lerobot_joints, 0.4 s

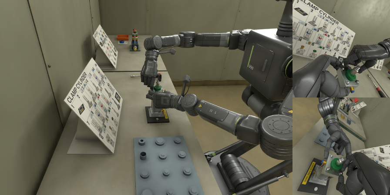R joints 86 27 -78 72 102 -66 -36, 569 -56 148, 0 0 -100, 24 97 0, 2, tips 16 34 106, 19 59 106, 6 43 68, -10 40 61, -22 40 55. L joints 73 41 -88 100 21 -11 131, 544 -10 146, 1 -94 -34, -100 -1 0, 52, tips 15 -14 124, 24 -80 125, 7 -80 125, -10 -43 56, -22 -42 51. Torso joints 272. Base. Camera 683 778 614, -9 -85 -53, -100 9 2
{"right_j1.pos": 86.4, "right_j2.pos": 27.0, "right_j3.pos": -77.9, "right_j4.pos": 71.7, "right_j5.pos": 102.4, "right_j6.pos": -65.7, "right_j7.pos": -36.1, "right_grip.pos": 2, "right_thumb_x.pos": 16.0, "right_thumb_y.pos": 34.5, "right_thumb_z.pos": 105.6, "right_index_x.pos": 18.7, "right_index_y.pos": 59.5, "right_index_z.pos": 106.0, "right_middle_x.pos": 6.3, "right_middle_y.pos": 43.4, "right_middle_z.pos": 67.8, "right_ring_x.pos": -9.8, "right_ring_y.pos": 40.0, "right_ring_z.pos": 61.0, "right_little_x.pos": -21.7, "right_little_y.pos": 39.7, "right_little_z.pos": 55.1, "left_j1.pos": 72.5, "left_j2.pos": 41.3, "left_j3.pos": -88.3, "left_j4.pos": 99.7, "left_j5.pos": 20.9, "left_j6.pos": -10.7, "left_j7.pos": 131.5, "left_grip.pos": 54, "left_thumb_x.pos": 14.9, "left_thumb_y.pos": -13.7, "left_thumb_z.pos": 124.3, "left_index_x.pos": 23.6, "left_index_y.pos": -80.3, "left_index_z.pos": 125.4, "left_middle_x.pos": 6.6, "left_middle_y.pos": -80.4, "left_middle_z.pos": 125.4, "left_ring_x.pos": -10.0, "left_ring_y.pos": -43.2, "left_ring_z.pos": 55.7, "left_little_x.pos": -22.0, "left_little_y.pos": -41.9, "left_little_z.pos": 50.5, "t1.pos": 272.2, "forward.pos": 0.0, "left.pos": 0.0, "turn_left.pos": 0.0}

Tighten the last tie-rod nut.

{"right_j1.pos": 86.2, "right_j2.pos": 26.1, "right_j3.pos": -77.4, "right_j4.pos": 70.0, "right_j5.pos": 103.5, "right_j6.pos": -67.3, "right_j7.pos": -39.6, "right_grip.pos": 3, "right_thumb_x.pos": 18.0, "right_thumb_y.pos": 32.7, "right_thumb_z.pos": 106.5, "right_index_x.pos": 18.8, "right_index_y.pos": 57.3, "right_index_z.pos": 107.9, "right_middle_x.pos": 6.3, "right_middle_y.pos": 43.4, "right_middle_z.pos": 74.8, "right_ring_x.pos": -9.8, "right_ring_y.pos": 40.0, "right_ring_z.pos": 66.0, "right_little_x.pos": -20.7, "right_little_y.pos": 38.7, "right_little_z.pos": 59.1, "left_j1.pos": 72.3, "left_j2.pos": 41.2, "left_j3.pos": -88.2, "left_j4.pos": 99.7, "left_j5.pos": 20.7, "left_j6.pos": -10.7, "left_j7.pos": 131.5, "left_grip.pos": 39, "left_thumb_x.pos": 17.9, "left_thumb_y.pos": -50.7, "left_thumb_z.pos": 113.3, "left_index_x.pos": 22.5, "left_index_y.pos": -60.9, "left_index_z.pos": 121.6, "left_middle_x.pos": 6.0, "left_middle_y.pos": -62.5, "left_middle_z.pos": 120.5, "left_ring_x.pos": -10.1, "left_ring_y.pos": -43.5, "left_ring_z.pos": 55.6, "left_little_x.pos": -21.3, "left_little_y.pos": -41.0, "left_little_z.pos": 50.9, "t1.pos": 272.1, "forward.pos": -0.1, "left.pos": 0.1, "turn_left.pos": 0.0}
